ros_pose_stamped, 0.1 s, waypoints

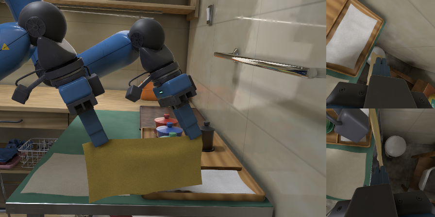R 531 -29 971, 33 27 -91, 65 -76 0, 2. L 681 104 971, 49 9 -87, 63 -73 28, 2. Base. Camera 827 -518 1159, -32 92 -22, 94 34 6
right_pose: {position: {x: 0.5307, y: -0.0288, z: 0.9707}, orientation: {x: -0.916, y: -0.336, z: -0.205, w: 0.073}}
right_gripper: {position: 0.0017}
left_pose: {position: {x: 0.6811, y: 0.1037, z: 0.9709}, orientation: {x: 0.895, y: 0.364, z: 0.250, w: 0.054}}
left_gripper: {position: 0.0018}
base: {forward: 0.0000, left: 0.0000, turn_left: 0.000}

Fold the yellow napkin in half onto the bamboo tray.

right_pose: {position: {x: 0.5494, y: -0.0114, z: 0.9703}, orientation: {x: -0.925, y: -0.311, z: -0.208, w: 0.070}}
right_gripper: {position: 0.0000}
left_pose: {position: {x: 0.7063, y: 0.1139, z: 0.9704}, orientation: {x: 0.900, y: 0.343, z: 0.258, w: 0.077}}
left_gripper: {position: 0.0000}
base: {forward: 0.0000, left: 0.0003, turn_left: 0.000}
